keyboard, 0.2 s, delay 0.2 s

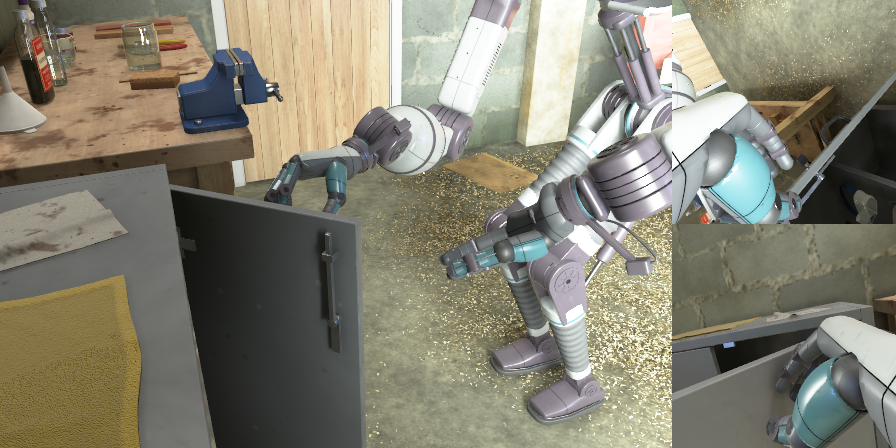R -70 460 856, -18 58 -79, -91 -40 -8, 28, tips 22 34 153, 30 82 154, 6 83 154. L 154 466 725, -93 36 -11, -10 -52 -85, 28, tips 21 -34 153, 30 -82 155, 6 -82 155. Camera 1286, -2 48 88, 100 4 0

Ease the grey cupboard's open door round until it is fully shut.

R> a18 f1 s30 k1 e1 L> a40 f17 s12 i5 q3 j3
